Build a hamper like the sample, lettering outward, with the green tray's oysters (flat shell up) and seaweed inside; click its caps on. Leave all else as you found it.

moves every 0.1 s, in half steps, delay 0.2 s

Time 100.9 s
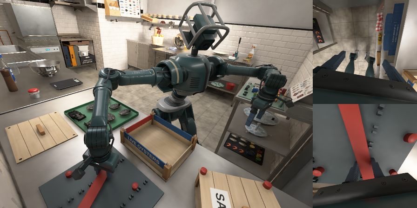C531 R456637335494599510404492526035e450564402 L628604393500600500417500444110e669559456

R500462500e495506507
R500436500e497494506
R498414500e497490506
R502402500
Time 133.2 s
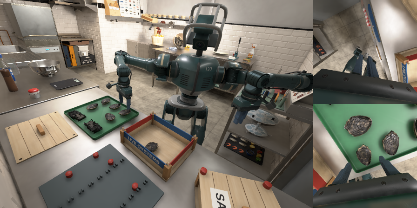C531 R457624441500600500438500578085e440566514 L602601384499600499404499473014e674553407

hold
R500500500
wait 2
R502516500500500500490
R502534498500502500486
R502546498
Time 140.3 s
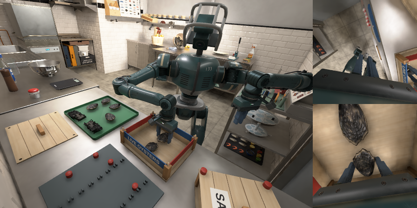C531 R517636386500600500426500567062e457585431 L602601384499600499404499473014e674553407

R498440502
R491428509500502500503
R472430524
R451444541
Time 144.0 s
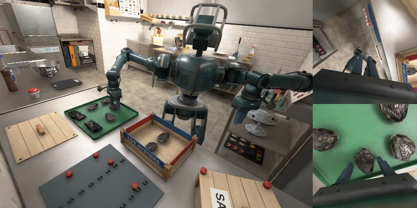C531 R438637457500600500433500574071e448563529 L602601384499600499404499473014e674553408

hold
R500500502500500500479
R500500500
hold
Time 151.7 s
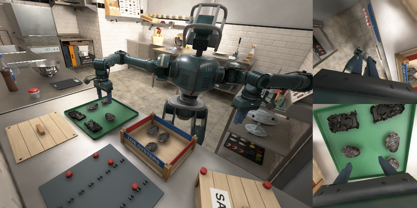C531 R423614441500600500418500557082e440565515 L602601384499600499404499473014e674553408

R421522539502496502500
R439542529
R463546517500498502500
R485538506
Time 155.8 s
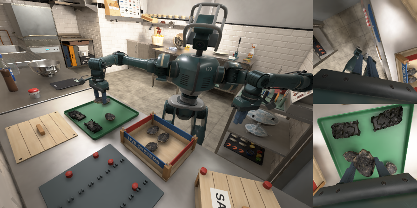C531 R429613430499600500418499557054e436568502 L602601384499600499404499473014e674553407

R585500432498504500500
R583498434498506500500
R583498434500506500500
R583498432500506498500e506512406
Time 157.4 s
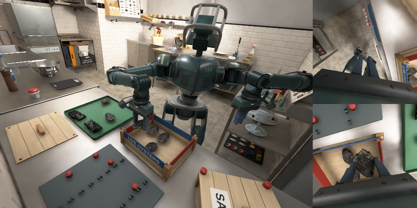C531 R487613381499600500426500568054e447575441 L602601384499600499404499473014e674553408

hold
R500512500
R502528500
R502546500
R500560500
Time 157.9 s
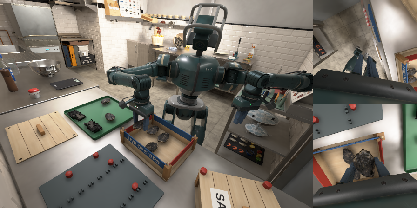C531 R487614381500600500426500568054e447576442 L602601384499600499404499473014e674553408

R500568500
R500568500
R500558500
R500544500
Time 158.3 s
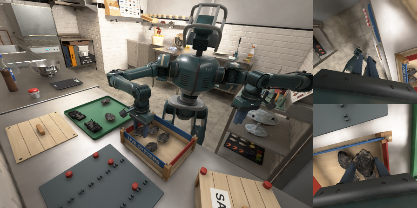C531 R487627381499600500426500568054e446581443 L602601384499600499404499473014e674553408

R500530500
R502522500500500498500
hold
R500504500
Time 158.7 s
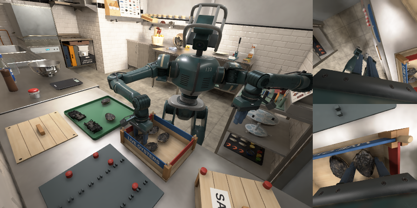C531 R487636381499600500426500568054e446584444 L602601384499600499404499473014e674553408

hold
hold
R500504500500500500510
R500504500500500500508
R500502500
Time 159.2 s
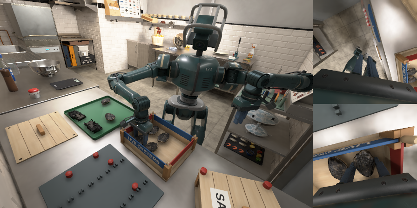C531 R487637381500600500426500568057e446584444 L602601384499600499404499473014e674553408

hold
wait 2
R500482500
R500462500
R500438500
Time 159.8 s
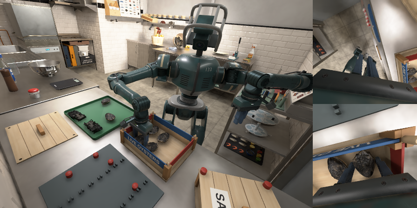C531 R487637381500600500426500568062e446584444 L602601384499600499404499473014e674553408

R498424502
R488420514500498500500
R477428531500496500503
R457452554500494500500
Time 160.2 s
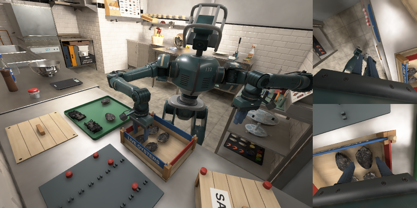C531 R487623381500600500426500567062e445579444 L602601384499600499404499473014e674553408

R442478574502490500503
R432496585502490500500
R432500585500490500500
R432500585500490500500
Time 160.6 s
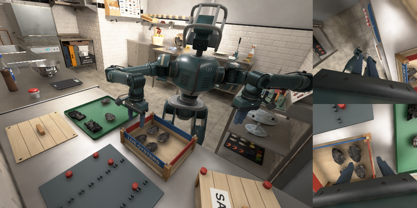C531 R478614394500600500422500563068e438576459 L602601384499600499404499473014e674553408

R432502585502490502504
R432500585502488502500
R434500585502488500500
R434500585500490500500
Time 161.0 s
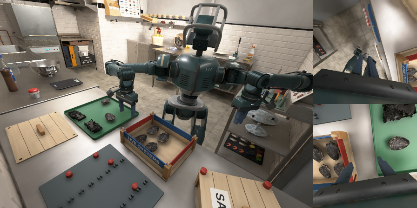C531 R463614412500600500418500557072e434572483 L602601384499600499404499473014e674553408

R433500583500490500505
R433500583502490500500
R433500583502490500500e529480600
R432500585500490500500e536488595
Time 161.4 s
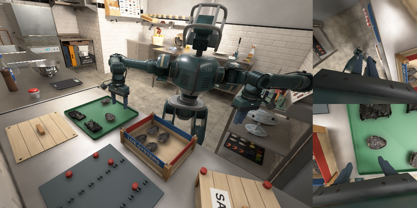C531 R450614430500600499414500551077e437567507 L602601384499600499404499473014e674553408

R432500585500490500504 L500500500
R432500585502490500500
R433500583502490502500
R433500583500488502500
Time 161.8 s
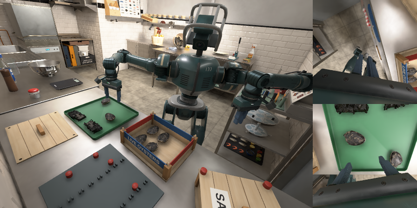C531 R436614449500600500410500544081e445564525 L602601384499600499404499473014e674553408

R435504583500488500504e539496550
R443522570500492500500e530504539
R455542554502494500500
R473546530
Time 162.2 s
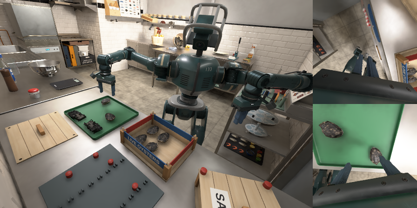C531 R422615467500600499407501537085e454563536 L602601384499600499404499473014e674553408

R490538513500498502500
R500522502
hold
hold
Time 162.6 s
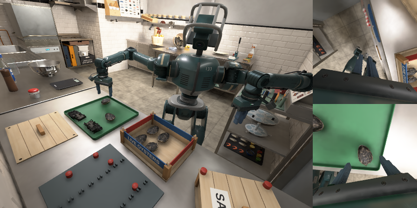C531 R418624473500600500406500535085e455563538 L602601384499600499404499473014e674553407

hold
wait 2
R498518500500498500491
R498536500500496500487
R498548500500496500500
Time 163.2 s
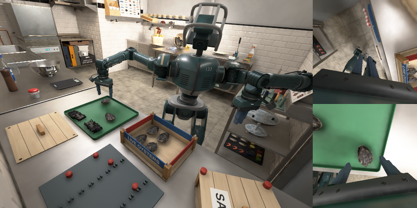C531 R418624473500600500406500535085e455563538 L602601384499600499404499473014e674553407

R500548498e495510495
R500544498500498500500e493512493
R500536498
R500522500
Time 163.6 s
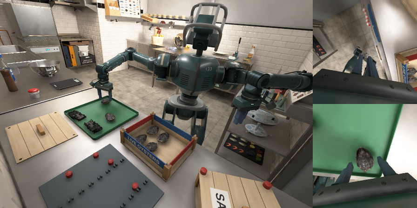C531 R417634473500600500405500533072e454564536 L602601384499600499404499473014e674553408

hold
hold
R500498502500500500478
hold
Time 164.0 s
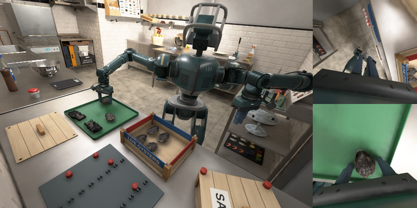C531 R417638472500600500405500532072e453565536 L602601384499600499404499473014e674553407

R500500500
hold
hold
hold
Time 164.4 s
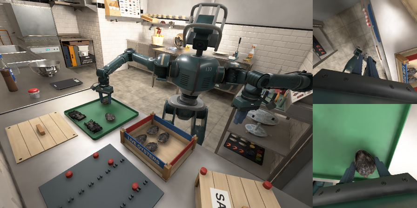C531 R417638473500600500405500532054e453564536 L602601384499600499404499473014e674553407

R500500500500500500494
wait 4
R500482500
R500462500
R502438498
R509422493e505496505
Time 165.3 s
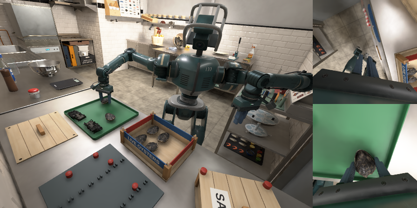C531 R417634473500600500405500532054e454564537 L602601384499600499404499473014e674553407

R523418481500502500500e502498502
R537424469500506500500e493496491
R558446452500506500500e485498481
R574468439500508498500e474504470
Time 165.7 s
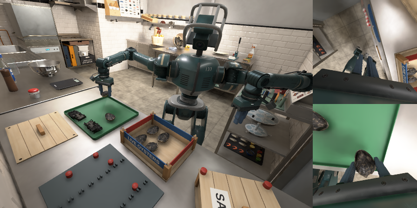C531 R422618469499600500406499534054e454563537 L602601384499600499404499473014e674553407

R584484430500508498500
R586494430500508498500
R586500430500508500500
R586502430500510500500
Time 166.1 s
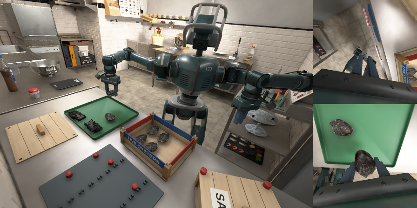C531 R438613454500600500408500539054e448563529 L602601384499600499404499473014e674553407

R586500428500510498500
R584500430498510498500
R584500430498508498500
R586500430500508500500
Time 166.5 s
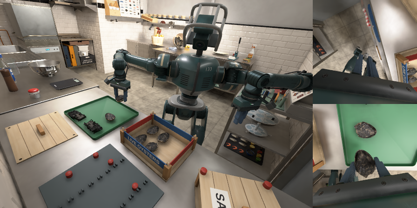C531 R456613439500600500411500545054e439565512 L602601384499600499404499473014e674553407

R586498428500510500500
R584498428500510500500
R584498430498510498500e504522369
R584500430498508498500
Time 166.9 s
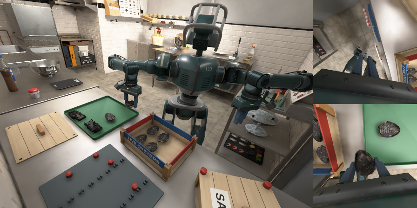C531 R474613423499600501414499551054e434572485 L602601384499600499404499473014e674553407

R584498428498508500500
R586500428500508500500
R586500428500510500500
R586500430500510498500
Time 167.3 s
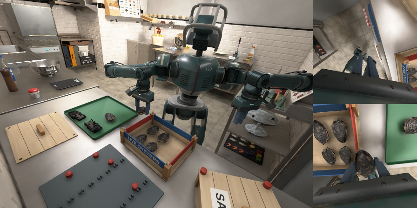C531 R491613408499600500417499556054e438575458 L602601384499600499404499473014e674553407

R586498430498508498500e557494406
R584498428498508500500e562478410
R584498428498508500500e572478416
R584498430500508500500
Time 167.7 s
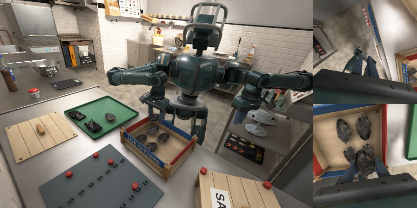C531 R509613392500600500421500561054e450574436 L602601384499600499404499473014e674553407

R581498432498508498500 L500498500500500500500
R574504439498508500500
R556500450498506500500
R537498467
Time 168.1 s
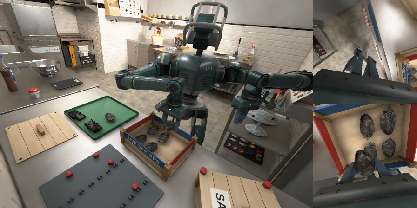C531 R526613378499600500425499566054e467573421 L602601384500600500404499473014e674552407

R517498484500502498500
hold
hold
hold
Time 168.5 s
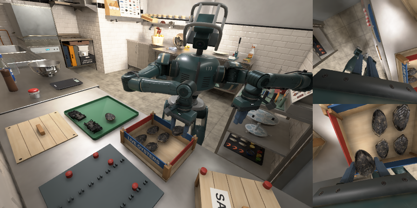C531 R531613373500600500426500568054e472572418 L602601384500600500404499473014e674552407

hold
R500518502 Le496508499
R499538504
R499562504
R500574500
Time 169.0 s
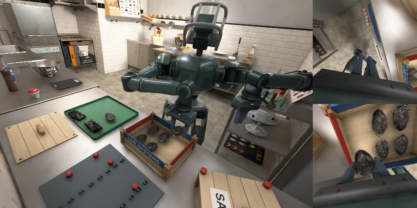C531 R531616374500600500426500568054e472575418 L602601384500600500404500473014e674554407

R500578500
R500568500
R500548500
R500530500
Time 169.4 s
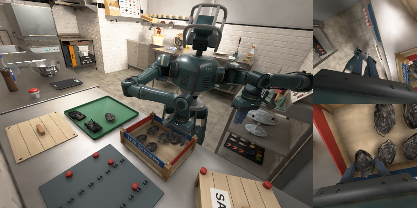C531 R531631374500600501426499568054e471582419 L602601384500600500404499473014e674553408

R500514500
hold
hold
hold
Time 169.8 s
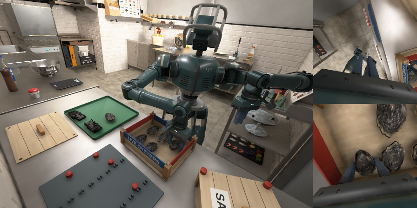C531 R531637374500600500426500568054e471585419 L602601384500600500404499473014e674553408

R500498500500500500510
R500498500500500500508
hold
hold
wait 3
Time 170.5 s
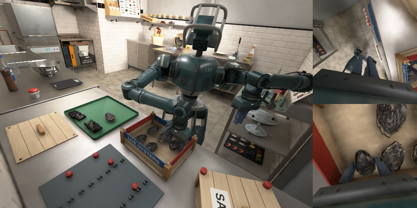C531 R531636374500600500426500568062e471584419 L602601384500600500404499473014e674553407

hold
R500484500
R500464500
R500440500
R495426503500498500500
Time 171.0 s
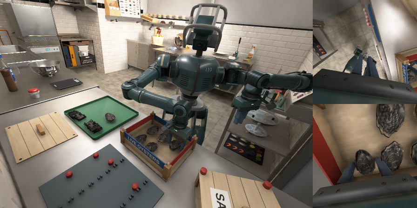C531 R531633374500600500426500568062e471583419 L602601384500600500404499473014e674553408

R474430514500490500500
R449446527500480500504
R430470536500470500500
R421490542500464500503
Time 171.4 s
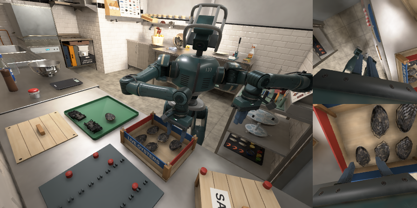C531 R525619377500600500422500562065e466576421 L602601384499600500404499473014e674553408

R416500546500464502500
R414502547500464502500
R414500546500462500500
R414500546502462500504
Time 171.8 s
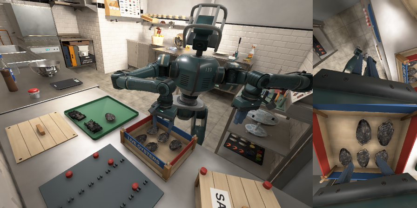C531 R508618387500600499408500539068e452576435 L602601384499600500404499473014e674553408

R414500546502464502500
R416502546500464502500
R416502546500462500500
R414500546500462500505
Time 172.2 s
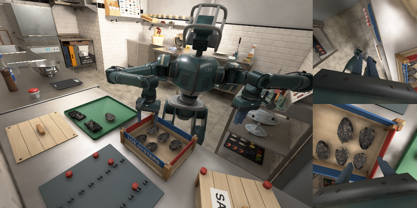C531 R490618397500600500401500513072e441576452 L602601384499600500404499473014e674553408

R414498544500464500500
R416500544502464502500
R414500546502462502500
R414500546500462502504
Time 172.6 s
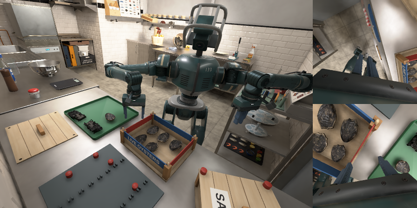C531 R472618407500600500401500487077e435574471 L602601384499600500404499473014e674553408

R414500546500462500500
R416500544500462500500
R414500544500462502500
R416502544500464502504
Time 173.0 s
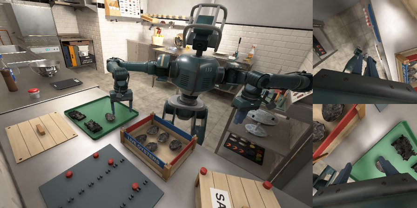C531 R454617417500600500408500460081e434572489 L602601384499600500404499473014e674553408

R427510539500468502500
R443520532502474500500
R465530517502484500500
R485532506
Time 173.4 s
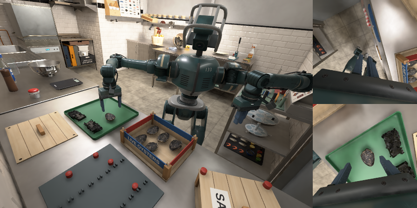C531 R439620426500600500420500440085e435569500 L602601384499600500404499473014e674553408

R496520501
R500508500
hold
R502500500
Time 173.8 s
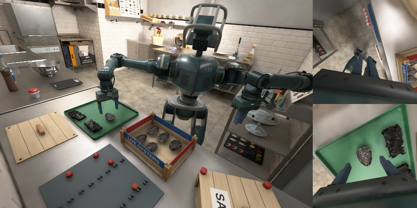C531 R437624426500600500422500438085e435569501 L602601384499600500404499473014e674553408

hold
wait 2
R498508502500490500496
R497516504500480500489
R497524504500470500500
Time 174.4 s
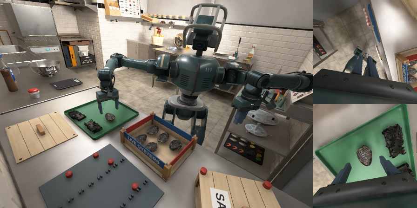C531 R437624426500600500422500437085e435569501 L602601384500600500404499473014e674553408

R497528504500468500500
R497536504500474500500
R499542504500482500500
R500540502
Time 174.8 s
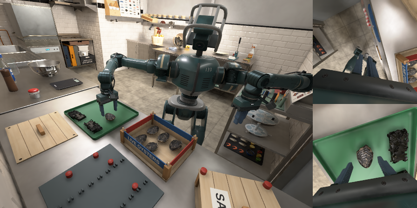C531 R437629427500600500437500423074e436569502 L602601384499600500404499473014e674553408

R500534500498498500497
R500520500
hold
hold
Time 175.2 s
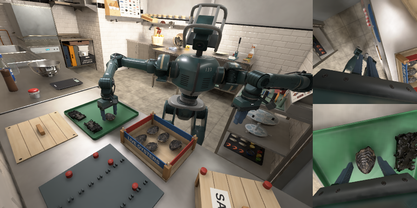C531 R436637428500600500441500419071e435569502 L602601384500600500404499473014e674553407

R500500500500500500479
hold
hold
hold
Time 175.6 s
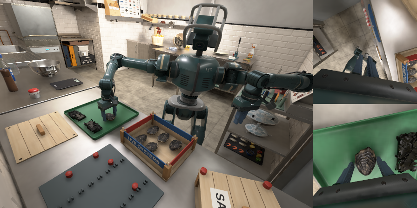C531 R436638428500600500441500419057e435569502 L602601384500600500404499473014e674553408

hold
R500500500502500500494
hold
R500500500500500500500
hold
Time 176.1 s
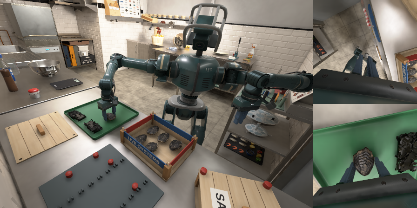C531 R436638428500600500441500419054e435569501 L602601384499600500404499473014e674553408

hold
R500482500e499504504
R500462500e499504506
R505436497500498500500e500504502
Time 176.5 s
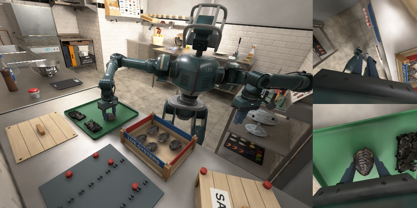C531 R436636428500600500441500419054e435569502 L602601384500600500404499473014e674554408

R512422490500494500500
R531426472500484500500
R549440457500474500500
R563464443500466500500
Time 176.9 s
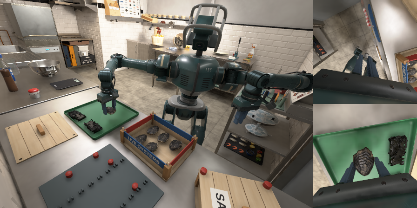C531 R439622425500600500446500416054e435570500 L602601384500600500404499473014e674554408

R568482438500462500500
R573494436500462500500
R573496436500462500500
R573494436500462500500
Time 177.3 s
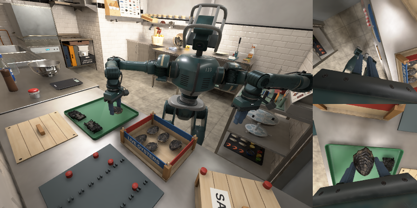C531 R453617412500600500469500405054e433572484 L602601384500600500404499473014e674554407

R571494436500462500500
R573494436498462500500e519502414
R573494436498462500500
R573494436500462500500
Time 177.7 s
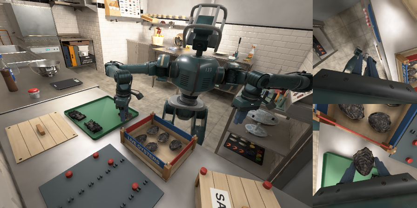C531 R468616398500600500497500400054e436575464 L602601384500600500404499473014e674554408

R571496436500462500500
R571494436500462500500
R573494436498462500500
R573494436498462500500
